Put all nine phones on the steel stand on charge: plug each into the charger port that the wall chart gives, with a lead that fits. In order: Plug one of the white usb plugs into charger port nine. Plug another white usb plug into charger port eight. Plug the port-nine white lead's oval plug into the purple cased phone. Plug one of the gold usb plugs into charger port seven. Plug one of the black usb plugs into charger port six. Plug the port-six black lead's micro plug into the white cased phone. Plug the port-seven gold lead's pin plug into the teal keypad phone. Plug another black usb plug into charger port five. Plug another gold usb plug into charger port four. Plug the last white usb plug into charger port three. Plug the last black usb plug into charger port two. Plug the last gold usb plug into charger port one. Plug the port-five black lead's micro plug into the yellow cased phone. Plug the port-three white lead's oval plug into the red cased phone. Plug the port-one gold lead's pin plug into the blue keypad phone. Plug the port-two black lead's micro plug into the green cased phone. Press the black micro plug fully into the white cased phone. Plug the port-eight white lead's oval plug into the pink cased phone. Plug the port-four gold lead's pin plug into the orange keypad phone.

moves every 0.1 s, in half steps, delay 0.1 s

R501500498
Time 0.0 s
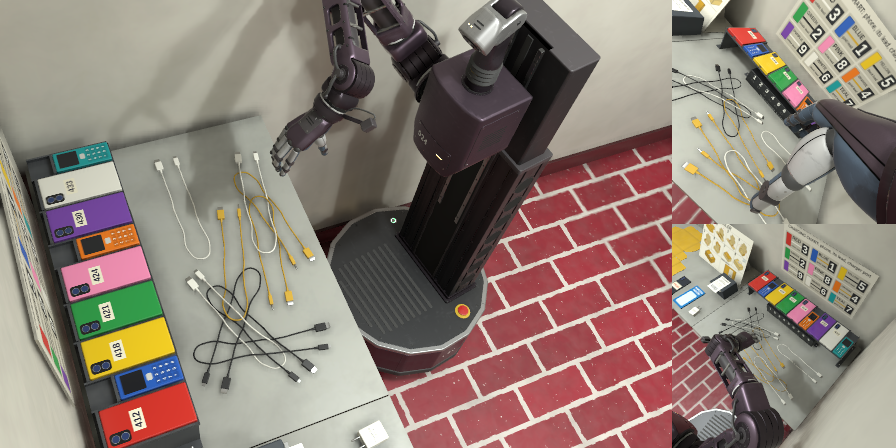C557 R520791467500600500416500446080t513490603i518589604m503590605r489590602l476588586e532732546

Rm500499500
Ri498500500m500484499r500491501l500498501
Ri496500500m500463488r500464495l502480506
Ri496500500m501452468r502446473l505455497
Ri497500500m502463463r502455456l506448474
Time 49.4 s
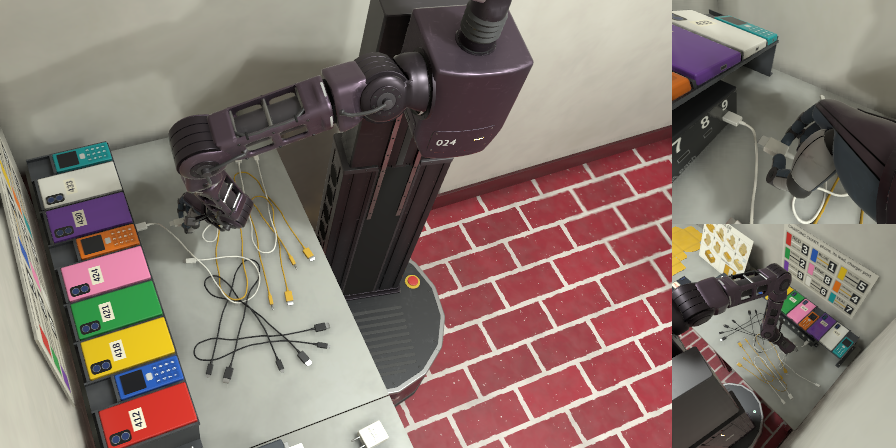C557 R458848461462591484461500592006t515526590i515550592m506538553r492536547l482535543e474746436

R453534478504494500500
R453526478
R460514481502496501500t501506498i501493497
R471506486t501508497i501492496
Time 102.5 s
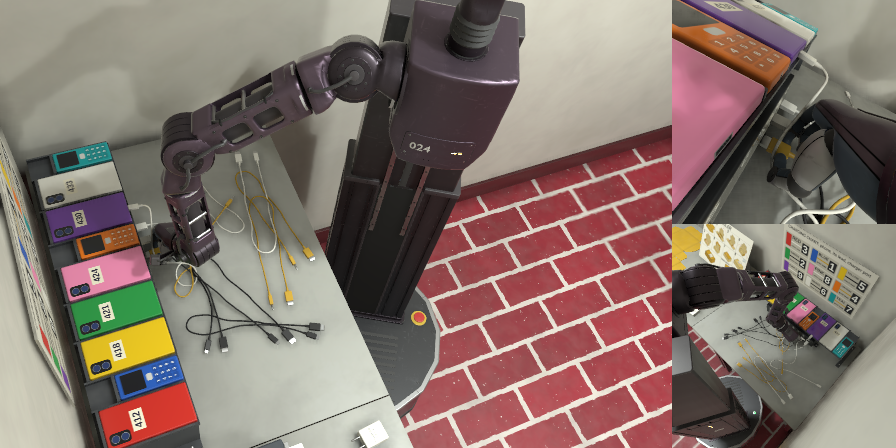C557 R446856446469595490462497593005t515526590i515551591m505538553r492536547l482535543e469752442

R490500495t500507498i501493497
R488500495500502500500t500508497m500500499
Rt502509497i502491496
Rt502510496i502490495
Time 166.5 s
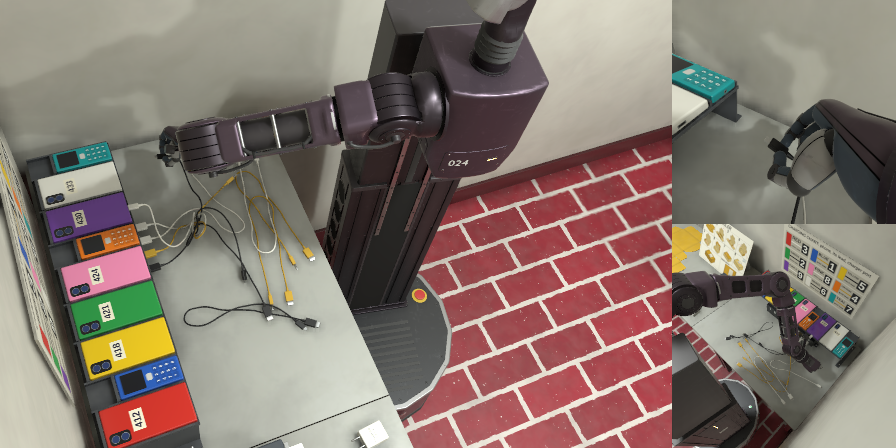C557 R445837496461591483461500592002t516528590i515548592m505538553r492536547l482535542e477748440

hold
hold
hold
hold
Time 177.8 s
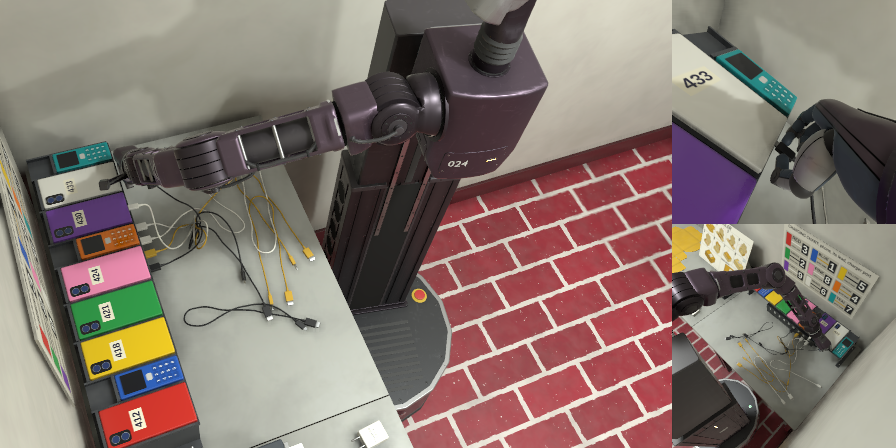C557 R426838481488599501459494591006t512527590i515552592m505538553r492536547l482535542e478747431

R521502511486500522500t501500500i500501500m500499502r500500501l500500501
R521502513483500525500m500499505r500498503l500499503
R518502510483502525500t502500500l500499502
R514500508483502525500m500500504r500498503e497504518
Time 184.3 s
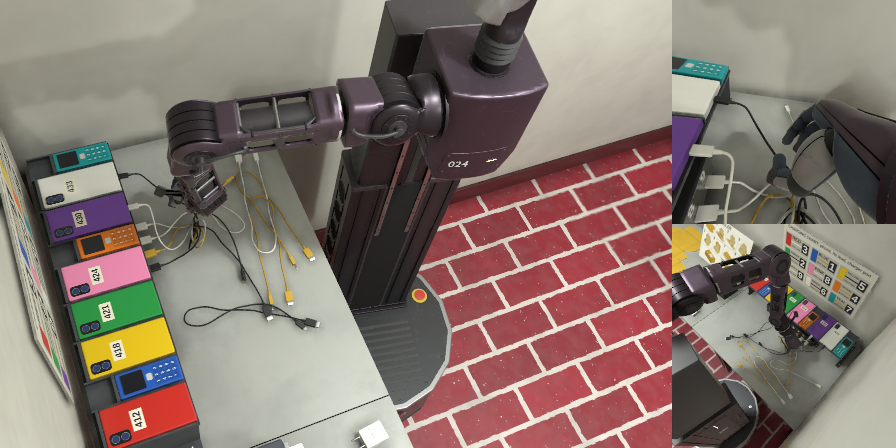C557 R454833468457590502505500600006t515526590i515553591m506536562r492534555l482533550e474730431

R542508442501540498500
R542508442501540498500
R540508441500540500500
R540508441500540500500
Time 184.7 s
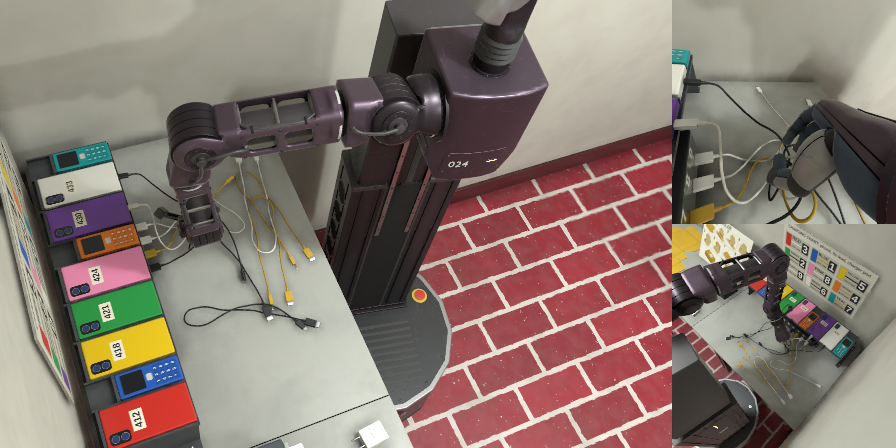C557 R462835456460591514532500595006t515526590i515553591m506536562r492534555l482533550e475731430

R541508439500538500500
R540508441500538500500
R540508441500538500500
R540510441500540500500
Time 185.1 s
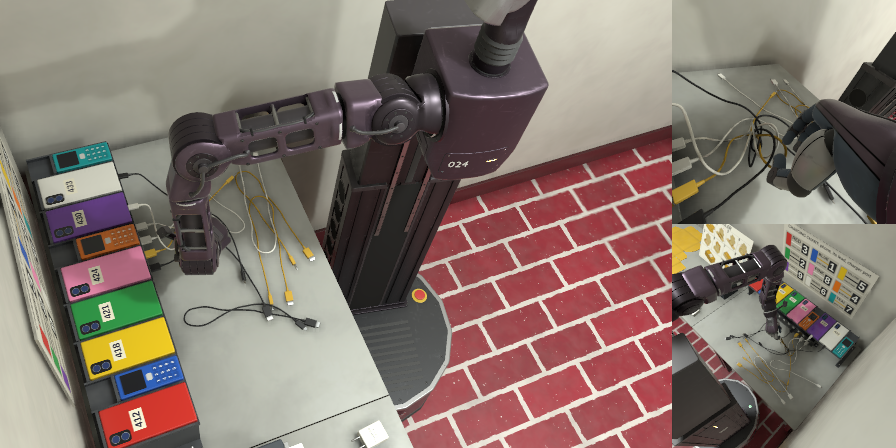C557 R470837444465591525557500582006t515526590i515553591m506536562r492534555l482533550e476734427

R540508441500540500500
R541508439500538500500
R538510440500538500500
R538510440500538500500
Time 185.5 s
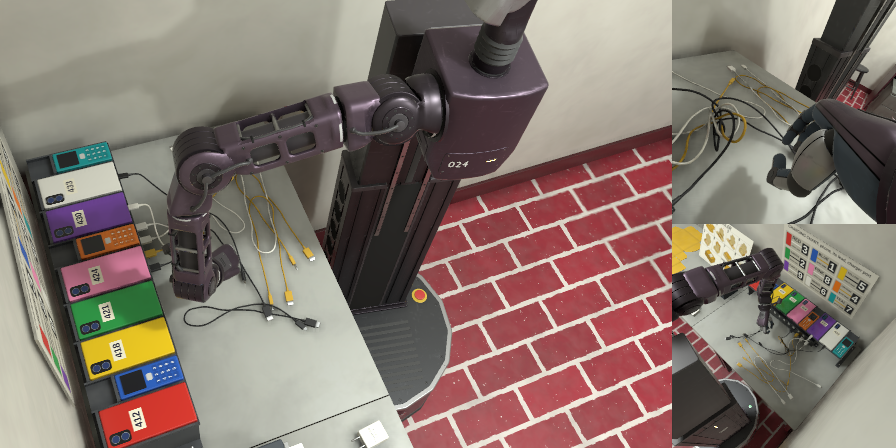C557 R478839432474591533578500563006t515526590i515553591m506536562r492534555l482533550e477739424

R541510439499538502500e515524476
R541510439499538502500
R542510437500540500500
R543512440500538500500
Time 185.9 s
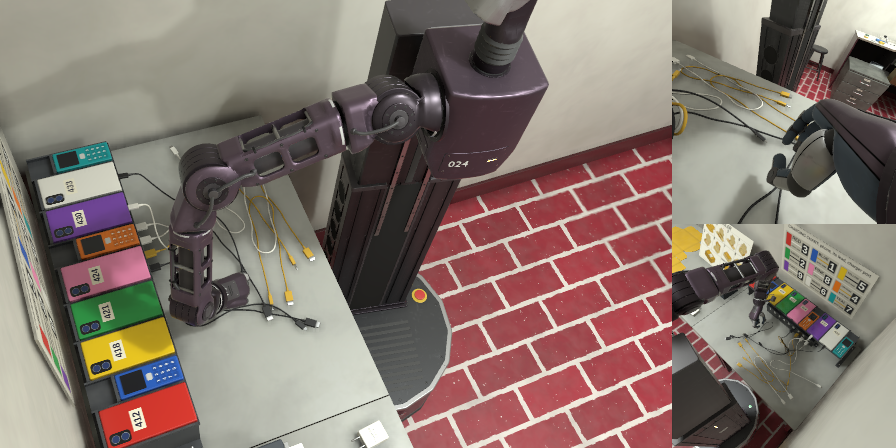C557 R487841419483590539592500539006t515526590i515553591m506536562r492534555l482533550e480744420

R538512445498534499500
R534510451498528499500
R528508460500518500500
R522508468
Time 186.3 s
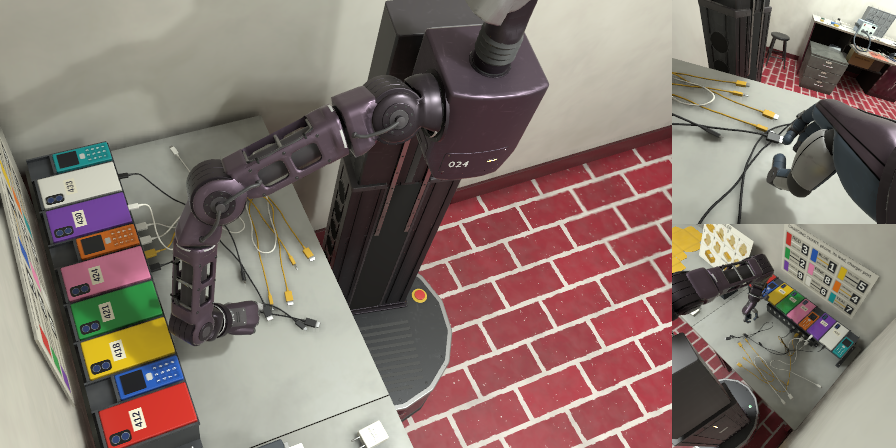C557 R494843408494590542599500515006t515526590i515553591m506536562r492534555l482533550e483749416

R514504482499502502500
hold
R502498501
hold
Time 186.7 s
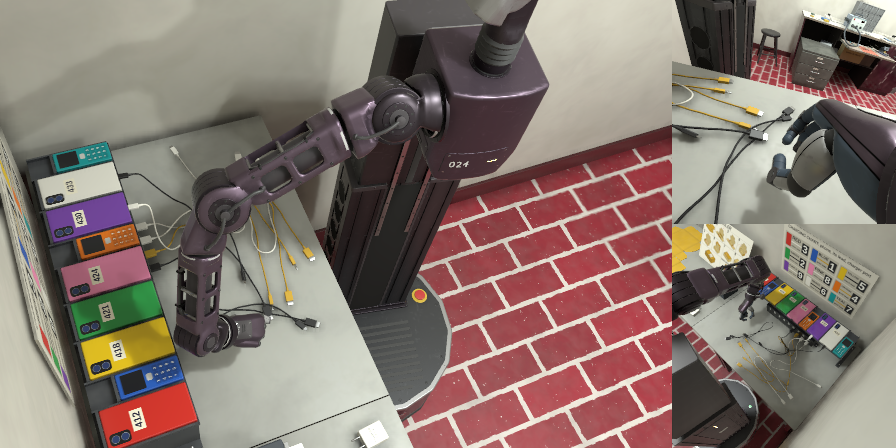C557 R497844403495590542599500512006t515526590i515553591m506536562r492534555l482533550e485751415

hold
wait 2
R503500503
hold
hold
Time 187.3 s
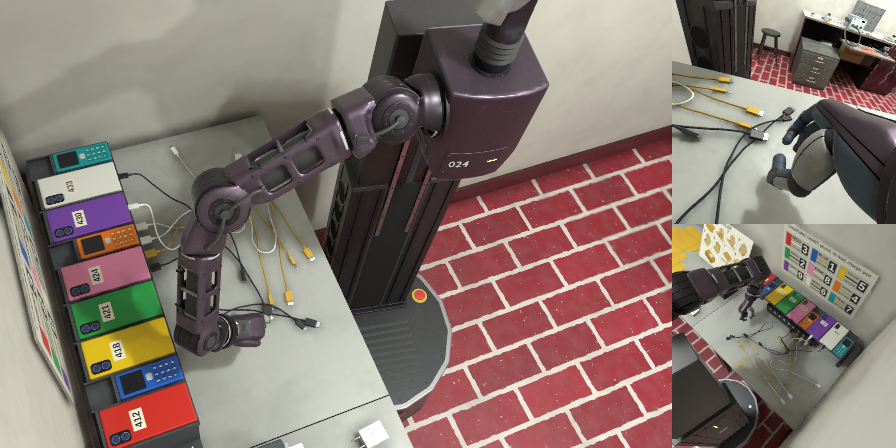C557 R497844404495590542599500512006t515526590i515553591m506536562r492534555l482533550e485751415

hold
B500500498
B500500491
B500500480
B500500469
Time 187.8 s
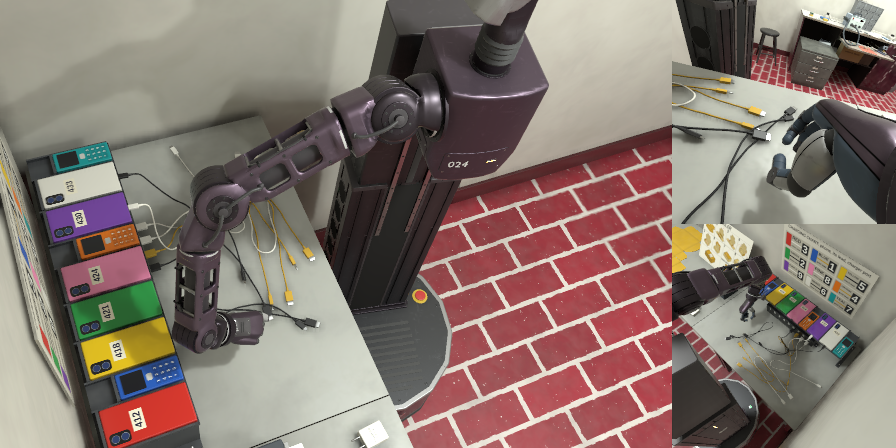C557 R496845405495590542599500510006t515526590i515553591m506536562r492534555l482533550e484751416

B500500458
B500500450
B499500442
B499500435
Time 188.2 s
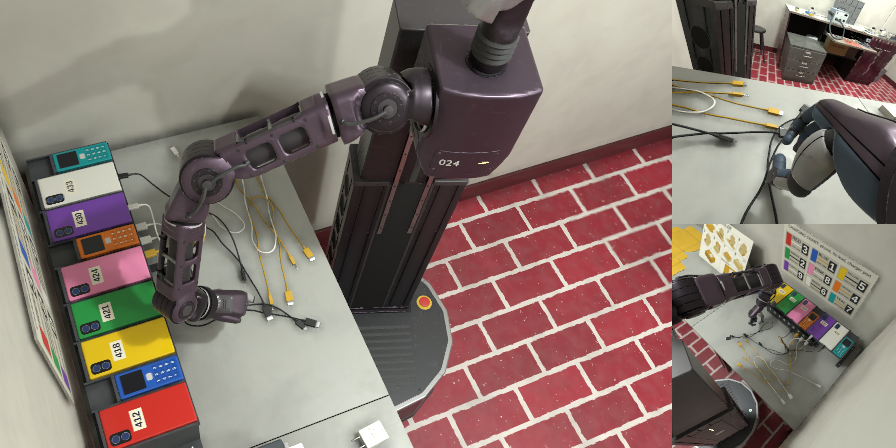C557 R488845418501590543600500497006t515526590i515553591m506536562r492534555l482533550e478751428

B500500429
B500501425
B499501423
B499500420
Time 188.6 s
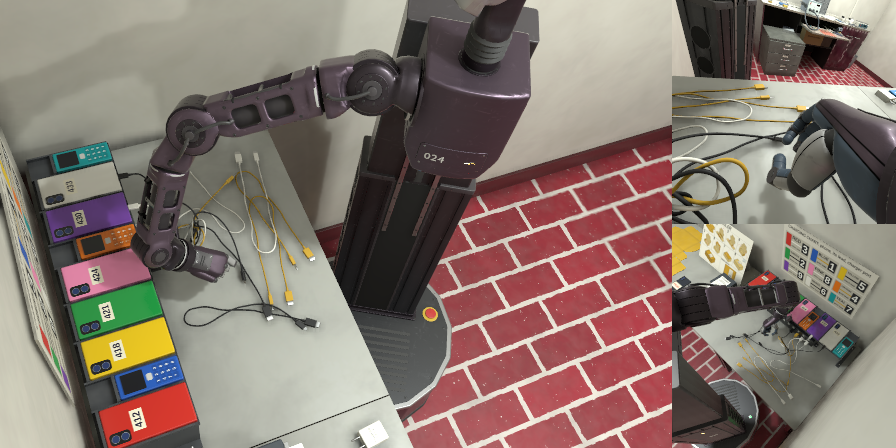C557 R479845441511590541597500475006t515526590i515553591m506536562r492534555l482533550e471751452

B500500422
B500500423
B500500425
B500500431
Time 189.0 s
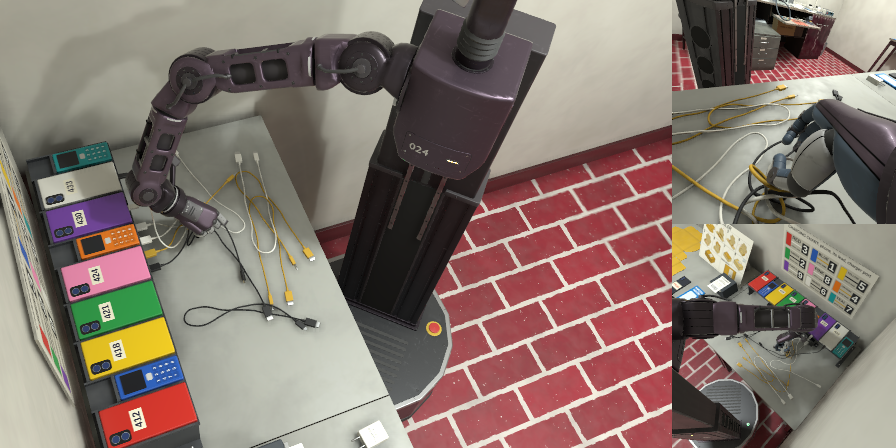C557 R474845467520590538588500453006t515526590i515553591m506536562r492534555l482533550e470751480

B500501437
B499501444
B499500453
B500500462
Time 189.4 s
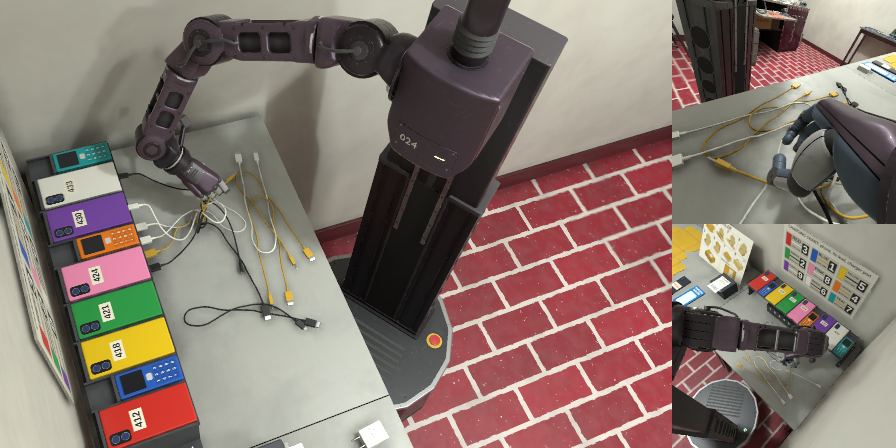C557 R475844488527590533578500437006t515526590i515553591m506536562r492534555l482533550e474751503

B500500472
R501500497500500500500 B500500483
B500500493
hold
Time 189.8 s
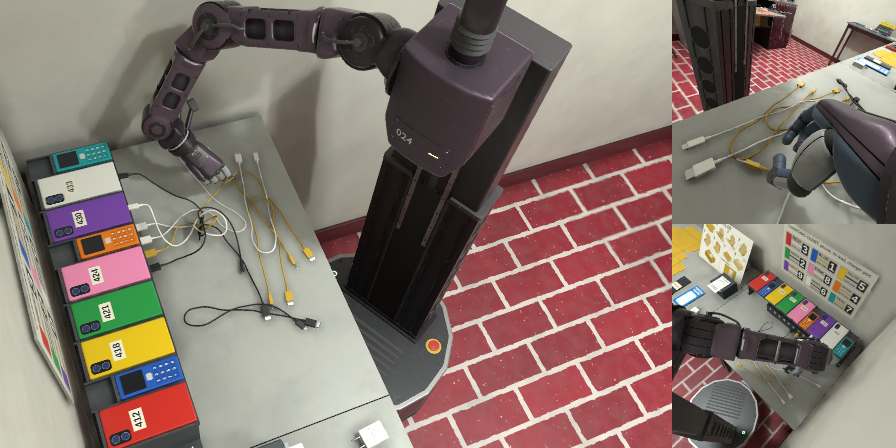C557 R477845496529591531573500432006t515526590i515553591m506536562r492534555l482533550e477751513

hold
hold
E505500
E525500
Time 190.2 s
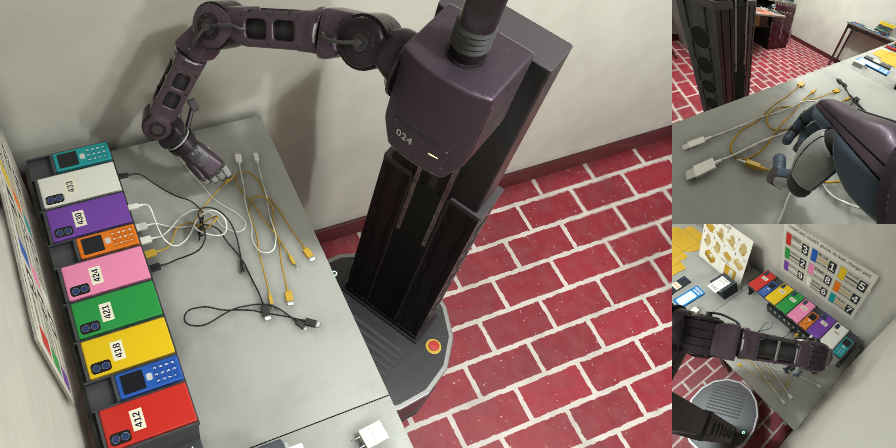C557 R477845496529591531573500432006t515526590i515553591m506536562r492534555l482533550e477751513

E557501
E590502
E615502
E624502
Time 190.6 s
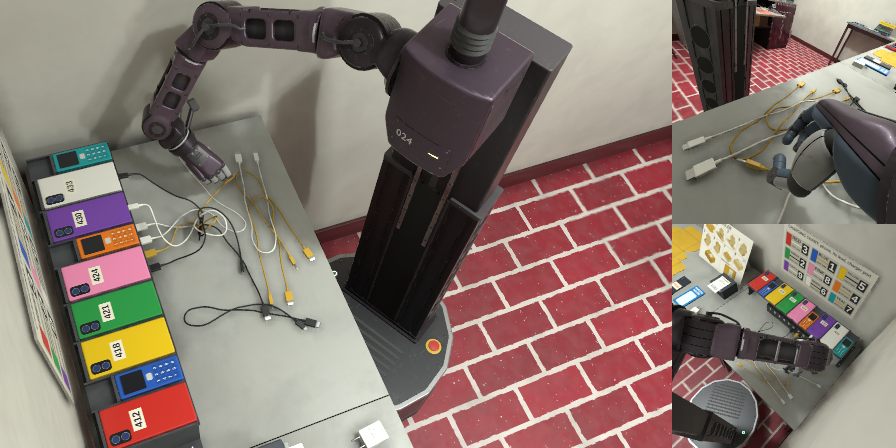C557 R477845496529591531573500432006t515526590i515553591m506536562r492534555l482533550e477751513

E615502
E591501
E556501
hold
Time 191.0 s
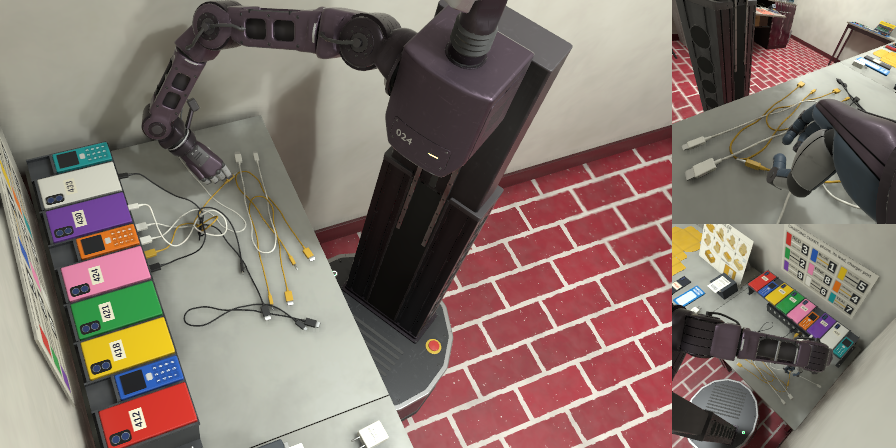C557 R477845496529591531573500432006t515526590i515553591m506536562r492534555l482533550e477751513

hold
hold
hold
hold
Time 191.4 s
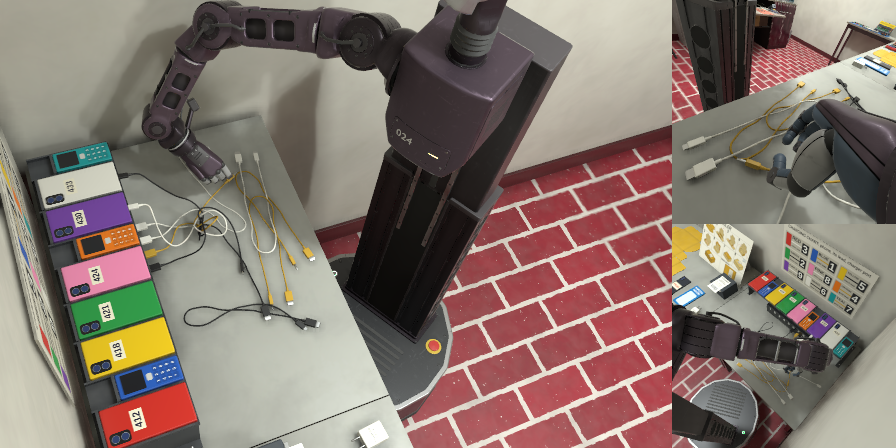C557 R477845496529591531573500432006t515526590i515553591m506536562r492534555l482533550e477751513

hold
R510510508t500499500
R520522515500502500500
R523540518
R522550518500502500500
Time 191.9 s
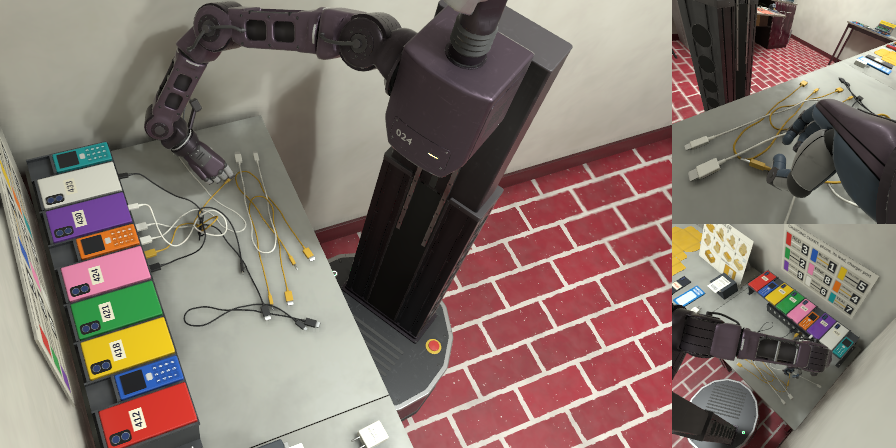C557 R478847498529590531573500431007t515525590i515553591m506536562r492534555l482533550e477752513

R515552511
R509546505499502502500
R504536501
R503526499
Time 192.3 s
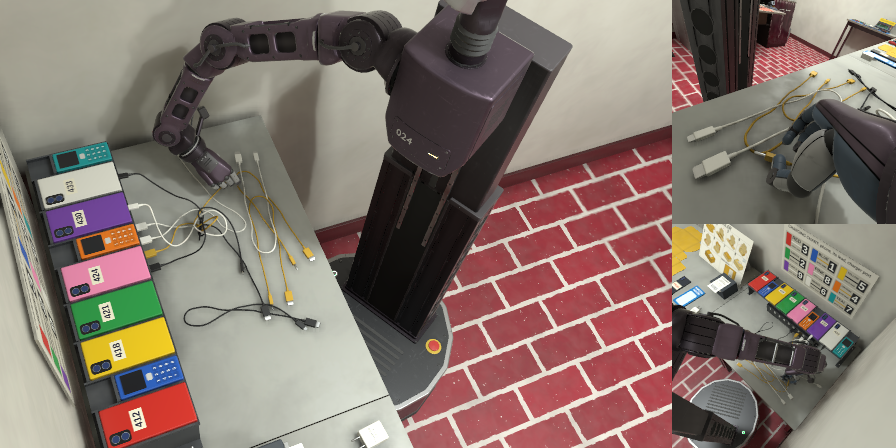C557 R481857501530591530572500430007t515525590i515553591m506536562r492534555l482533550e481761510

R503518499
R503512499
hold
hold
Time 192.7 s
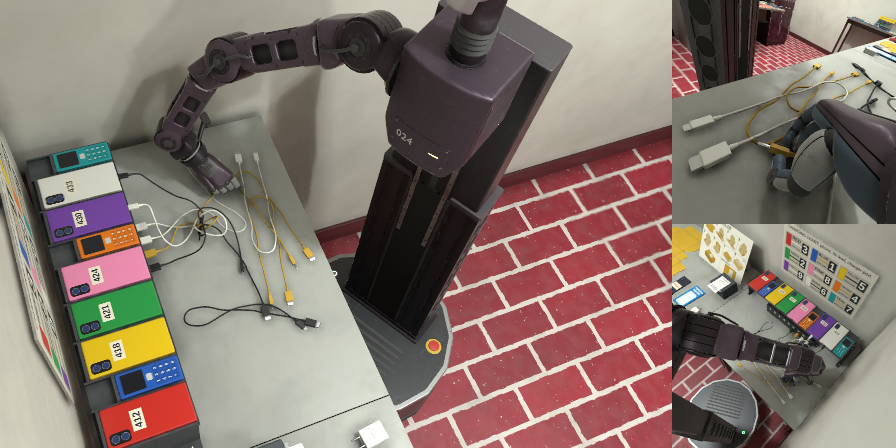C557 R482862501529591530572500430007t515525590i515553591m506536562r492534555l482533550e483766507

hold
Rt500505500i501495500
hold
hold
Ri500495500
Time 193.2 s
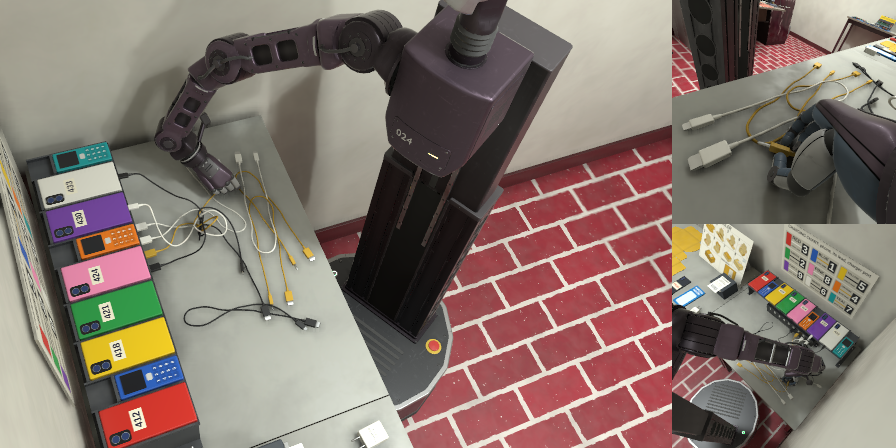C557 R482862501529591530572500430002t515528590i515550592m506536562r492534555l482533550e483766507

Rt500499499i500498499
Rt500505496i501493496m500500498r500500498l500500499
Rt501511493i502490493m500500497l501500498
Rt501513493i502489493r500500497
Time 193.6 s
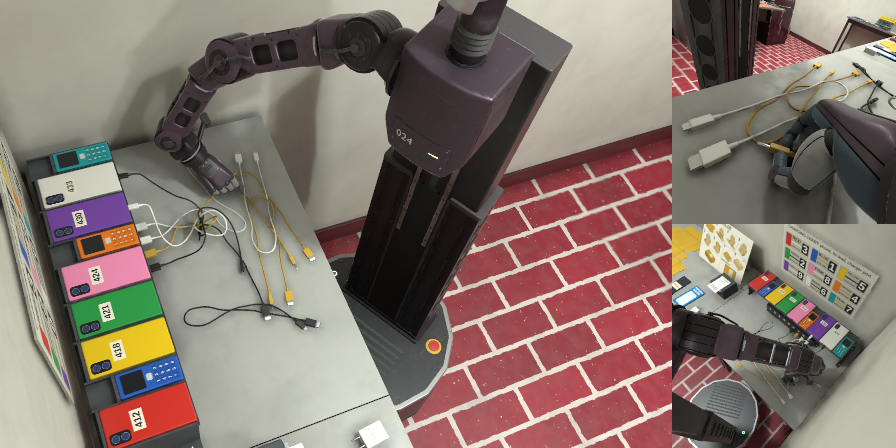C557 R481862501529591530572500430000t515529590i516547591m506536562r492534555l482533550e483766507

R503496499t502514493i502489494m500500497l501501498
R503488499m500500497r500500498l501500498
R501476498i501488494r500500498l500500498
R501468498m500500497r500500498l500500498
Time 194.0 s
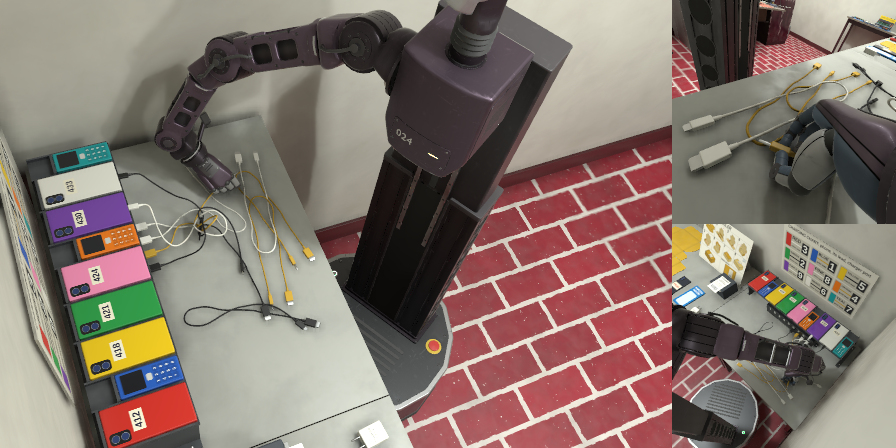C557 R482861501529591530572500430000t515530590i516546591m506536558r492534552l483533547e482765508

R503458499t501509495i501492496r500500498l500500498
R502446501t501506497i501495498m500500497r500500498
R502440501i501495497r500500498l500500498
R503440499m500501498r500501498
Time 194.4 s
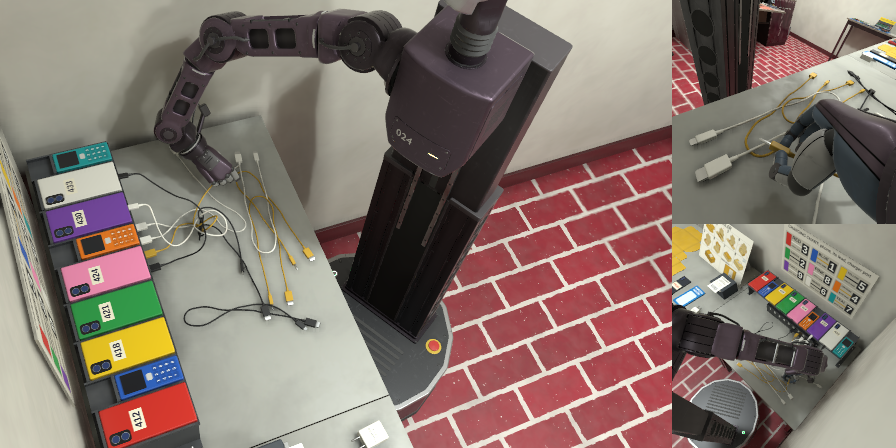C557 R481853501529591530572500430000t515530590i516546591m506537555r492534550l482533545e479756514

R503456499501500498500t501508495i502493496l500501499
R503478499t501510495i502492496
Rt501510494i501491495r499501499
Rt501511494l500501499
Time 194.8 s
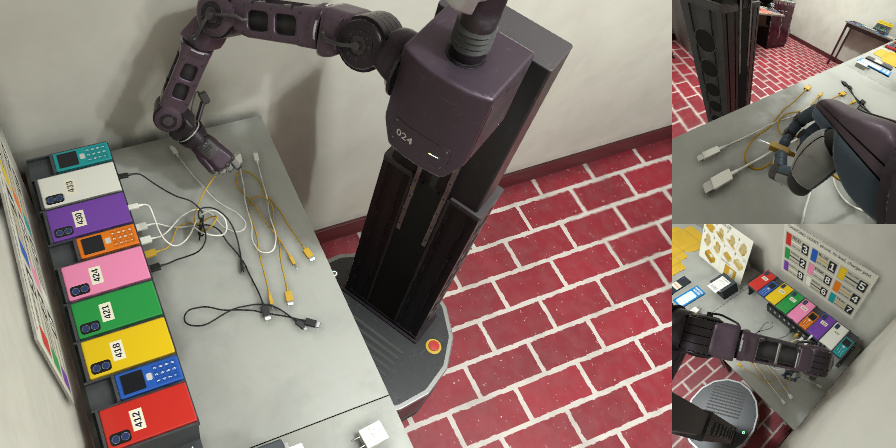C557 R482844501529591530572500430000t515530590i518546591m506537553r492535548l482534544e478748518

Ri498490494
Rr500501499
hold
R500498500500498500500
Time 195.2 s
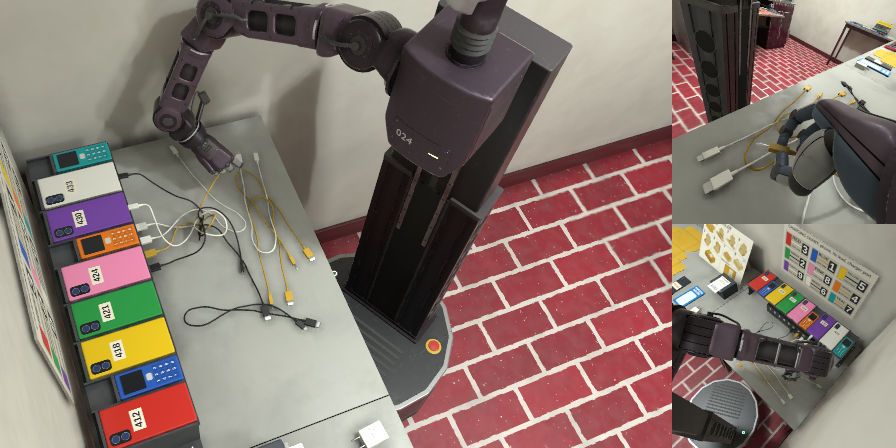C557 R482844501529591530572500430000t514530590i518546591m506537553r491535547l482535543e478748518

R496498501500490500500e494502487
R491500503500480500500t503507496i501495497
R485504506500470500500
R484508510500464500500t502507497
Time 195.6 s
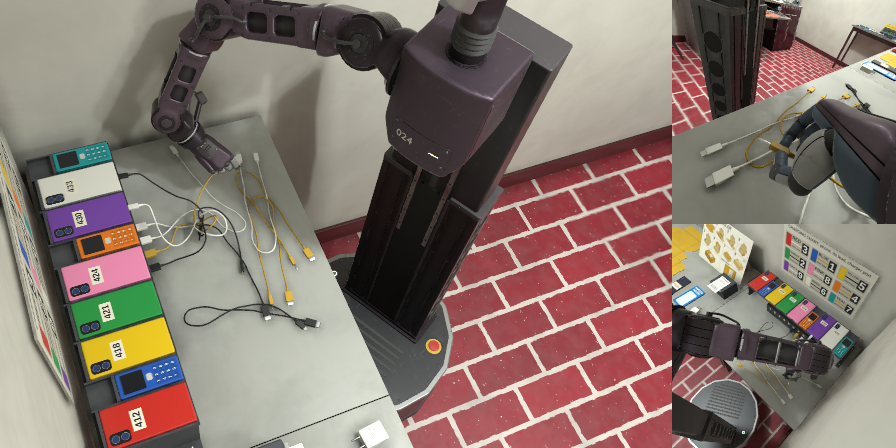C557 R480844502527591532576500436000t515530590i516546592m506537553r491536547l482535543e477748516

R484512510500460500500
R484514510500460500500
R487520508502460501500
R487524508501460503500
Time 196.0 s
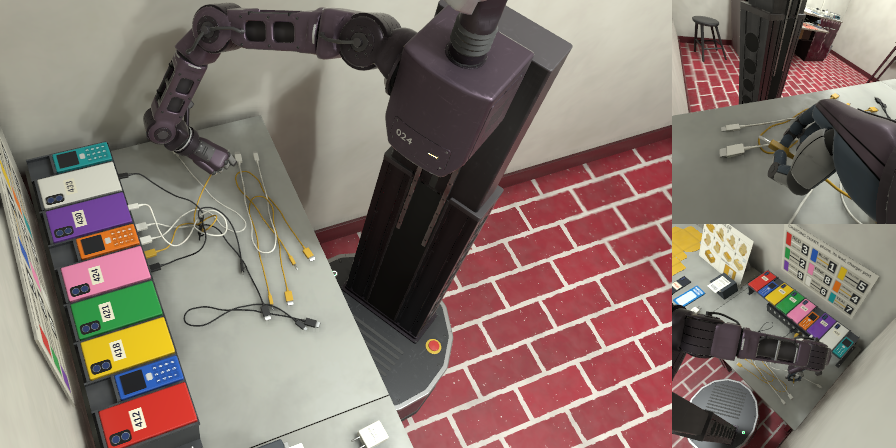C557 R477846504518591538591499458000t516530590i516546591m506537553r491536547l482535543e477752511

R489530507499460502500t501509496i501493497
R492532506500462500500
R494530504500466500500t501510495i501492496
R497530503500474500500t501511493i502490494
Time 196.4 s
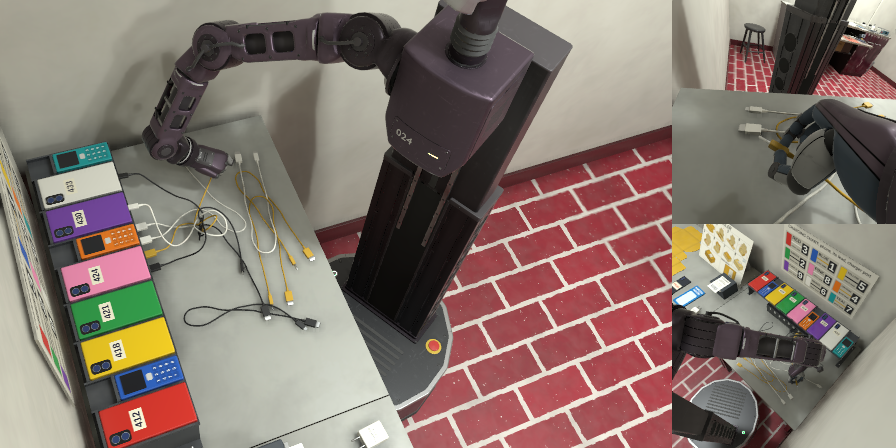C557 R474852506507591541599499485000t516530590i516546592m506537553r491536547l482535543e477758506

R499530502502484501500t501510494i502491495
R500530500t500507496i501494497
R501524498
R503518499
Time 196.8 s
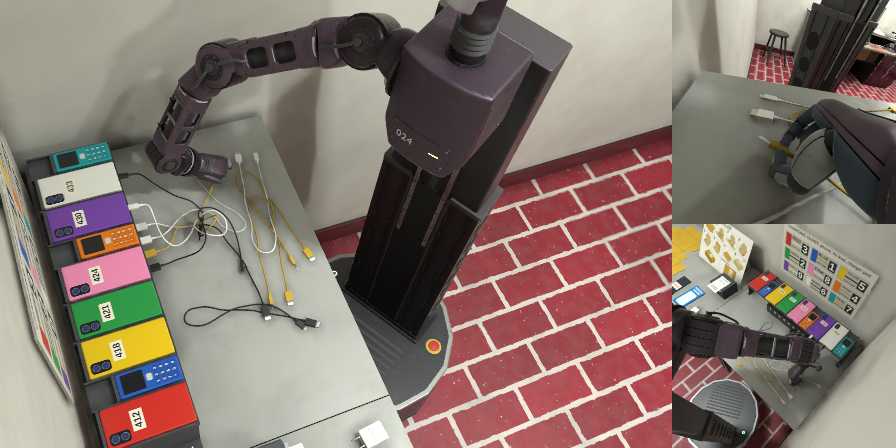C557 R473859507501591542600499498000t516530590i516546592m506537553r491536547l482535543e479765500

Rt501507496
R502502501499500502500
hold
hold
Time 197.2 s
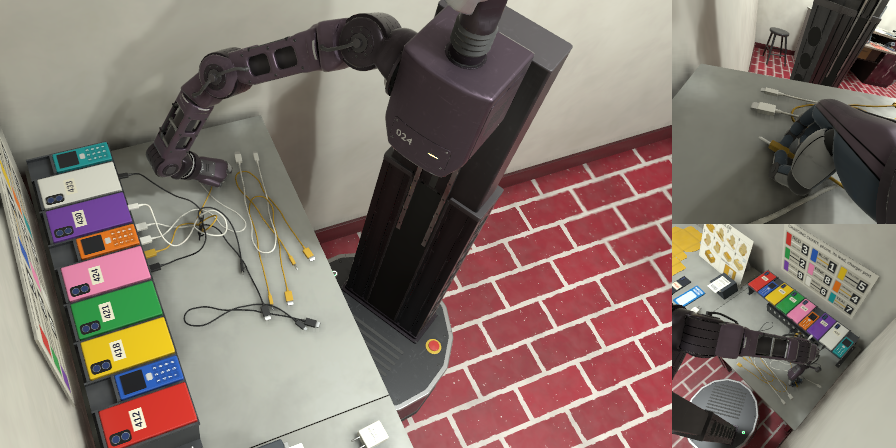C557 R473861507501591542600500498000t515530590i516546592m506537553r491536547l482535543e481767498

hold
Rt500503499i500497499
Rt500499500i500501500
Rt500498500i500502500
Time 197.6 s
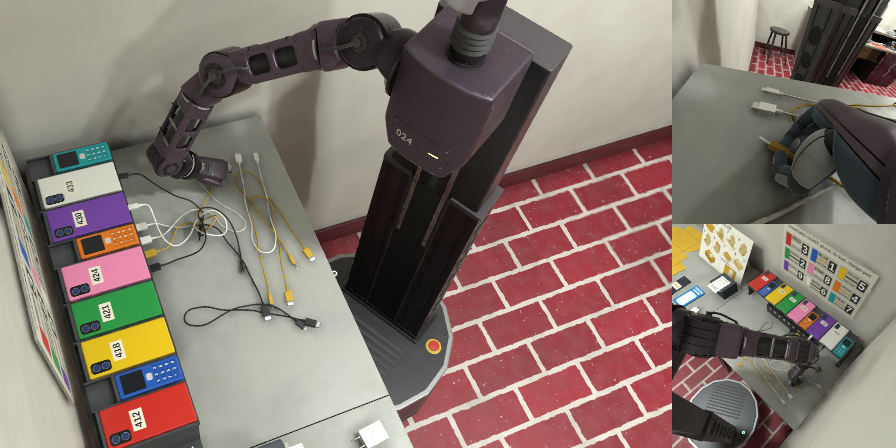C557 R473861507501591542600500498000t515530591i515546592m506537553r491536547l482535543e481767499

Rt500496500i499504500
Rt500492500i499509499m500499503r500499502l500499502
Rt499493500m500500505r500499503
Rt499497500i499505500m500500505r500497504l500498505
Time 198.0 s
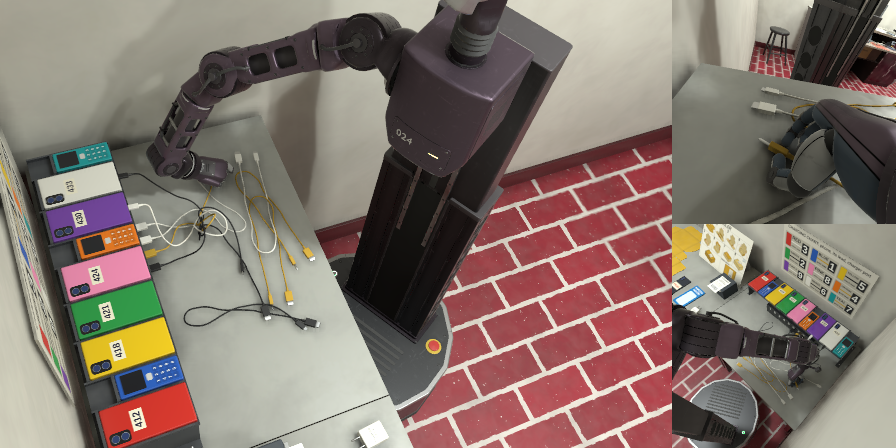C557 R473861507501591542600500498008t515524591i515553591m506537554r492535548l482534543e481767499

Rm500500505r500499505l500500503
Rm500500504l501500502
Rm500500504r500500503l501500501
R501492498l500500501
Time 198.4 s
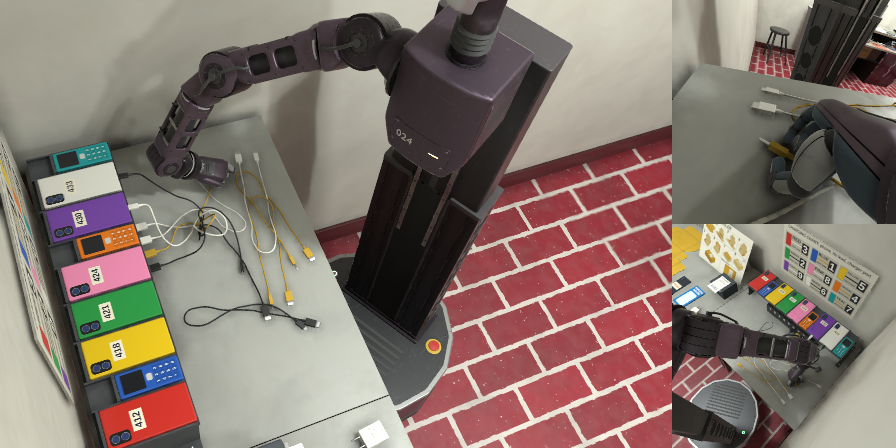C557 R473861507501591542600500498011t514523591i514556592m506537561r492534553l482534547e481767499

R501480496r500500502l500500501
R503464492l500500501
R502452488l500500501e478452522
R501444479l500500501e477450518
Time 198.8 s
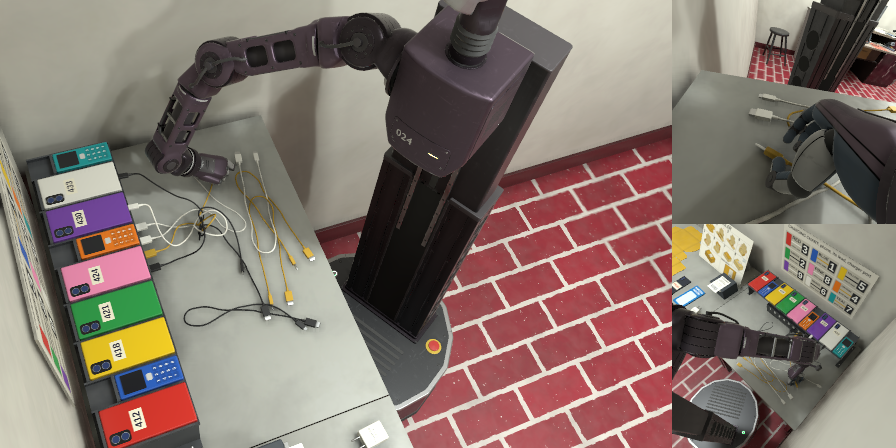C557 R473856506501591542600500498011t514523591i514556592m506537562r492534555l482533548e479763501

R502442467
R503450465
R502464469l501500501
R501480479
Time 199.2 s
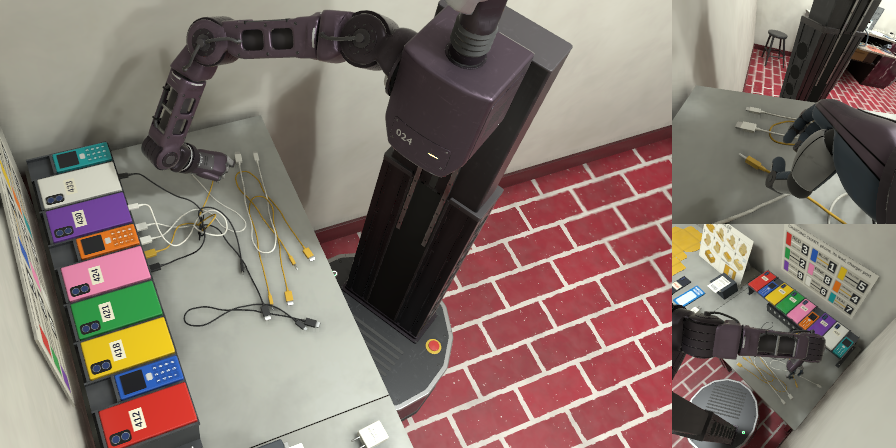C557 R473846500500591542600500498011t514523591i514556592m506537562r492534555l482533549e475753505

R502492488
R501498496
Rl500499500
hold
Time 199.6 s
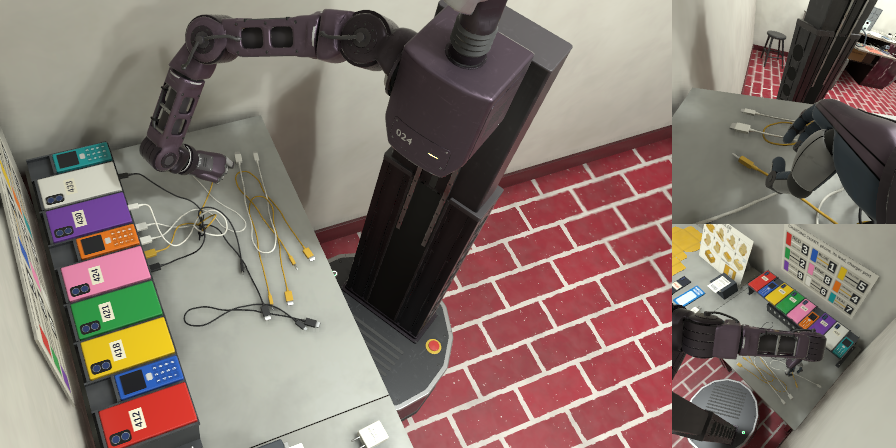C557 R472844498501591542600500498011t514523591i514556592m506537562r492534555l482533550e474752505

hold
R504498501
R503498503500502500500 B500499502
R504498506 B500499504
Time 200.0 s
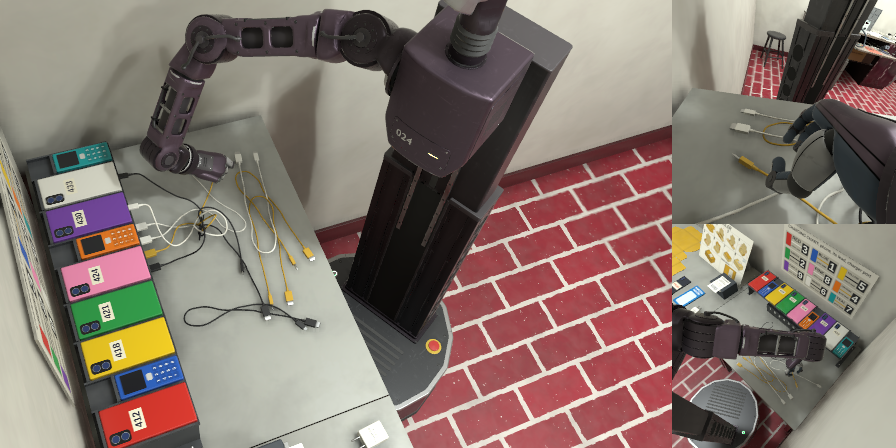C557 R473844498501591542600500498011t514523591i514556592m506537562r492534555l482532550e474752505

R506500508500502500500 B500499506
R508500509500504500500 B500498508
R509498511500504500500 B500498509
R510498514500504500500 B500498511
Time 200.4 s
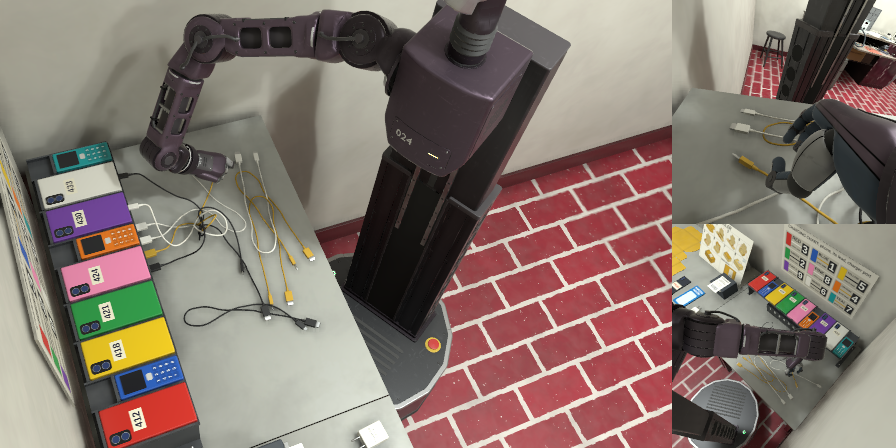C557 R472844498501591542600500498011t514523591i514556592m506537562r492534555l482532550e473752505

R511500517500506500500 B500497512
R513500517500506500500 B500496514
R512500519500506500500 B500496515
R513498522500506500500 B500497516
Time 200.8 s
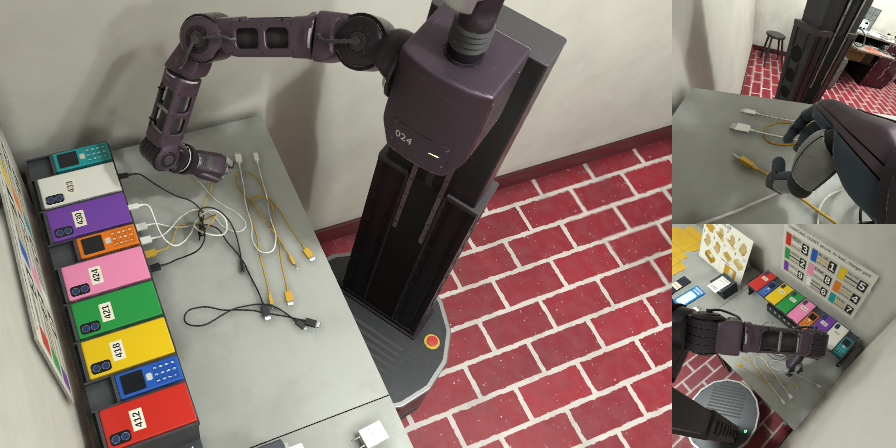C557 R472844498501591542600500498011t514523591i514556592m506537562r492534555l482532550e472751504

R516498524500508500500 B500496517
R518498525500508500500 B500496519
R517500527500508500500 B500496520
R516500527500510500500 B500495521
